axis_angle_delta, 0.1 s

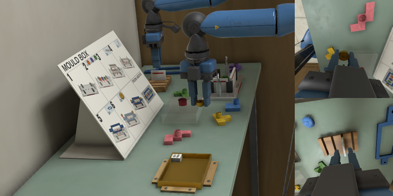R 548 -348 88, 0 0 -100, -28 -96 0, 26. L 466 113 81, 0 0 -100, 86 -50 0, 29. Base. Camera 676 1449 565, -4 -95 -32, -99 8 -10

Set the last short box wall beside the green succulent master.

right position: 0.0 0.0 0.0; rotation: 0.77 0.64 -0.04 0.1
left position: 0.0 0.0 0.1; rotation: 0.74 -0.65 -0.17 0.1; gripper: 2.6
base: 0.0 0.0 0.0
